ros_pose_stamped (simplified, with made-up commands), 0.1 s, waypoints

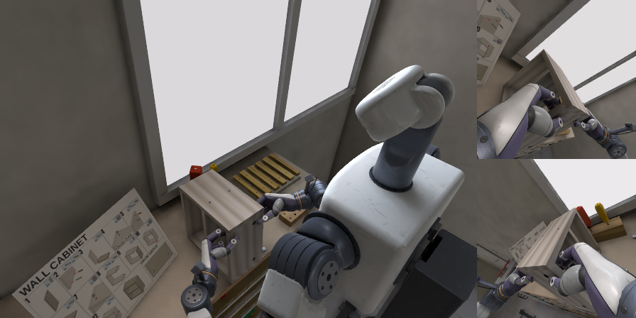R 355 23 235, -7 96 -25, 99 5 -9, 10, tips 14 34 124, 21 59 125, 4 59 125, -13 59 122, -28 58 109. L 357 124 234, -9 -100 0, -99 9 9, 10, tips 15 -35 124, 25 -60 125, 6 -60 125, -10 -41 58, -21 -40 53. Base. Camera -71 545 1031, 54 -55 -64, -69 -73 4
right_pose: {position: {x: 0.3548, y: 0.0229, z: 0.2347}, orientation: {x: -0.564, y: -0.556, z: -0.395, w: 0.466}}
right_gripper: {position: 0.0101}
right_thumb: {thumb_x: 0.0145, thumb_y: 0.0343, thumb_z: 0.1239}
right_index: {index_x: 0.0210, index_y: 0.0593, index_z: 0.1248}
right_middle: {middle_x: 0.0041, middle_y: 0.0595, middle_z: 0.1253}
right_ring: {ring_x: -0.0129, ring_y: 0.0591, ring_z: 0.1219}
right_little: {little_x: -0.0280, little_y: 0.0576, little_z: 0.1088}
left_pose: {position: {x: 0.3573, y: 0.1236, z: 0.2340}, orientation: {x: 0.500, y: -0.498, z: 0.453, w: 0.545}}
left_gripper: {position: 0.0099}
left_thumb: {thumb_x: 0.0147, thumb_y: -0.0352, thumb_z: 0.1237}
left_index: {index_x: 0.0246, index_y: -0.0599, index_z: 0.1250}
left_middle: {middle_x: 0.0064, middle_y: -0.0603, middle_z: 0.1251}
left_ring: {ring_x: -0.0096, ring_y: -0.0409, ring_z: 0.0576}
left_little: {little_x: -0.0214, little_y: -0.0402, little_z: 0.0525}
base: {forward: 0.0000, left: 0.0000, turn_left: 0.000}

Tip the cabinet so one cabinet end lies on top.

right_pose: {position: {x: 0.3511, y: 0.0256, z: 0.2650}, orientation: {x: -0.591, y: -0.521, z: -0.360, w: 0.500}}
right_gripper: {position: 0.0000}
right_thumb: {thumb_x: 0.0199, thumb_y: 0.0685, thumb_z: 0.1072}
right_index: {index_x: 0.0201, index_y: 0.0427, index_z: 0.1179}
right_middle: {middle_x: 0.0047, middle_y: 0.0490, middle_z: 0.1207}
right_ring: {ring_x: -0.0121, ring_y: 0.0530, ring_z: 0.1198}
right_little: {little_x: -0.0273, little_y: 0.0563, little_z: 0.1086}
left_pose: {position: {x: 0.3530, y: 0.1261, z: 0.2631}, orientation: {x: 0.528, y: -0.464, z: 0.420, w: 0.574}}
left_gripper: {position: 0.0000}
left_thumb: {thumb_x: 0.0191, thumb_y: -0.0679, thumb_z: 0.1074}
left_index: {index_x: 0.0206, index_y: -0.0439, index_z: 0.1180}
left_middle: {middle_x: 0.0054, middle_y: -0.0433, middle_z: 0.1161}
left_ring: {ring_x: -0.0097, ring_y: -0.0410, ring_z: 0.0572}
left_little: {little_x: -0.0211, little_y: -0.0403, little_z: 0.0525}
base: {forward: 0.0000, left: -0.0005, turn_left: 0.000}
